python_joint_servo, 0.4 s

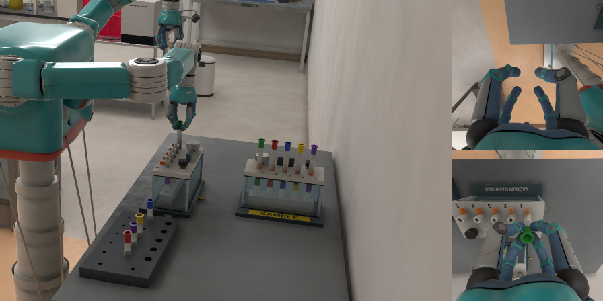R joints 94 17 -71 81 -85 92 -136, 413 45 1017, -4 1 -100, 77 63 -3, 13, tips 0 -15 123, 15 0 123, 0 12 123, -12 0 123. L joints 76 106 -49 115 -63 105 -18, 321 439 1170, -1 0 -100, 62 -78 0, 36, tips 0 25 123, 25 0 123, 0 -25 123, -25 0 123. Torso joints 463. Base. Camera 564 -1541 1555, -1 93 -36, 100 4 8
right.servo_j([1.648, 0.293, -1.239, 1.415, -1.486, 1.608, -2.379])
right.gripper.move(0.013)
right.move_thumb(0.000, -0.015, 0.123)
right.move_index(0.015, 0.000, 0.123)
right.move_middle(0.000, 0.012, 0.123)
right.move_ring(-0.012, 0.000, 0.123)
left.servo_j([1.327, 1.846, -0.852, 2.005, -1.097, 1.832, -0.306])
left.gripper.move(0.036)
left.move_thumb(0.000, 0.025, 0.123)
left.move_index(0.025, 0.000, 0.123)
left.move_middle(0.000, -0.025, 0.123)
left.move_ring(-0.025, 0.000, 0.123)
torso.move(0.463)
base.move(0.000, 0.000, 0.000)

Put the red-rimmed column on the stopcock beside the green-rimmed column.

right.gripper.move(0.030)
right.move_thumb(0.000, -0.022, 0.123)
right.move_index(0.022, 0.000, 0.123)
right.move_middle(0.000, 0.022, 0.122)
right.move_ring(-0.021, 0.000, 0.123)
left.move_index(0.024, 0.000, 0.123)
left.move_ring(-0.024, 0.000, 0.123)
